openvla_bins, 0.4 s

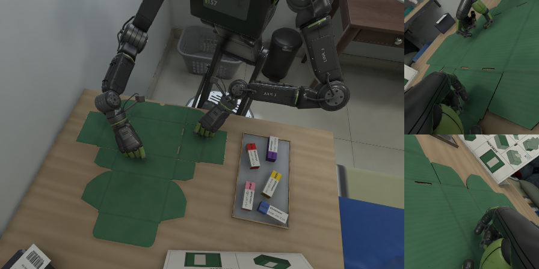R -235 69 855, 7 58 81, 51 67 -53, 25, tips 16 20 106, 17 75 107, 6 44 74, -10 40 66, -21 39 60. L 12 -11 903, -15 55 82, 74 -49 47, 26, tips 17 -18 106, 16 -75 107, 6 -44 75, -10 -40 66, -22 -39 60. Base. Camera 798, 2 -46 -89

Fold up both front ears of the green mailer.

128 128 128 128 128 128 73 128 127 129 128 128 128 128 128 128 128 128 128 128 128 128 133 154 115 128 136 146 69 128 128 128 128 128 128 128 128 128 128 128 128 128 128 128 128 128 128
